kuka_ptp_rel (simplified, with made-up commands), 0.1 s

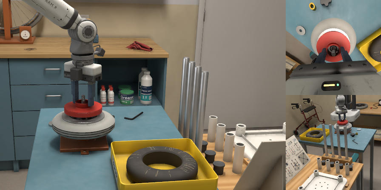R joints -26 28 99 0 53 153, 547 236 142, 0 0 -100, 80 -60 0, 47. Torso joints 489. Base. Camera 511 -932 534, 18 94 -30, 98 -18 4

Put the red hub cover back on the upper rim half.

PTP_REL {A1 -0.05, A2 0.42, A3 0.12, A4 0.00, A5 -0.54, A6 0.04}
GRIP(36.4)
